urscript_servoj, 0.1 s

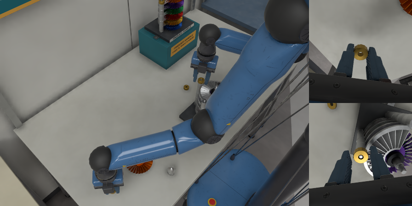R joints -42 4 105 0 -108 -72, 357 37 191, 0 0 -100, -91 -41 0, 37. L joints 56 14 70 0 -83 84, 323 574 69, 0 1 -100, -65 -76 0, 26. Torso joints 845. Base. Camera -33 725 1004, 43 -45 -78, -73 -68 -1
servoj([-0.7387, 0.0666, 1.8258, 0.0012, -1.8895, -1.2519]) # right
rq_move(154) # right
servoj([0.9710, 0.2359, 1.2235, -0.0065, -1.4571, 1.4691]) # left
rq_move(183) # left
set_torso([0.845])
set_base([0.000, 0.000, 0.0000])

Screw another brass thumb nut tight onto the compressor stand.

servoj([-0.7382, 0.0650, 1.8269, 0.0023, -1.8900, -1.7495]) # right
servoj([0.9711, 0.2356, 1.2246, -0.0065, -1.4578, 1.4691]) # left
rq_move(255) # left
